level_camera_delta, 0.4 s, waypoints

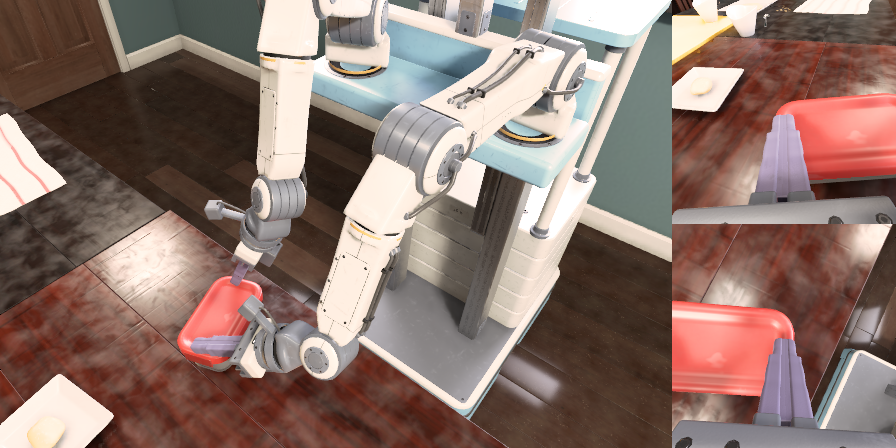R -185 685 579, -40 91 14, 32 0 95, 0. L -224 685 437, -86 41 29, 32 0 95, 0. Camera 766, -1 69 72, 100 1 0

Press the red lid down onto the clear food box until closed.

R500515500500500500500 L502515501500500499500
